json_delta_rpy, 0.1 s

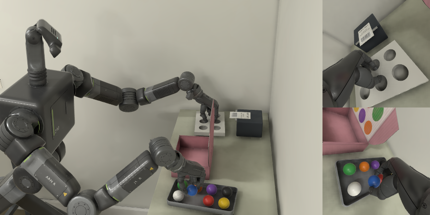R 602 -134 864, 3 -2 -100, 78 62 2, 20, tips 15 23 124, 15 70 125, 6 45 63, -10 41 57, -22 41 51. L 617 402 825, 0 0 -100, -100 -8 0, 4, tips 15 -34 124, 15 -62 125, 6 -44 68, -10 -40 60, -21 -39 54. Base. Camera 746 -1181 1727, -19 87 -46, 98 19 -5

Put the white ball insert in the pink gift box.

{"right": {"position": {"x": -8.6, "y": 2.3, "z": 7.9}, "rotation": {"roll": -1.5, "pitch": -2.9, "yaw": 0.3}, "grip": 0.05, "ring": {"ring_x": -0.9, "ring_y": 0.7, "ring_z": -0.8}, "little": {"little_x": -0.5, "little_y": 1.6, "little_z": -1.4}}, "left": {"position": {"x": -14.6, "y": -10.0, "z": 11.9}, "rotation": {"roll": 0.0, "pitch": 0.1, "yaw": -0.5}, "grip": 0.00, "middle": {"middle_x": 0.1, "middle_y": -0.1, "middle_z": -1.7}, "ring": {"ring_x": 0.1, "ring_y": -0.7, "ring_z": -1.3}, "little": {"little_x": -0.4, "little_y": -0.9, "little_z": -1.0}}}
